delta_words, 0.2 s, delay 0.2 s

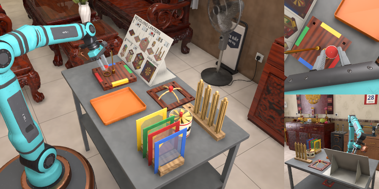R -221 805 1252, 38 92 -12, -28 -1 -96, 36. Base. Camera 918, -1 63 78, 100 1 0

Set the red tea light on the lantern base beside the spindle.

R right 1 down 48 away 35 ccw 1 close 10 B500500500
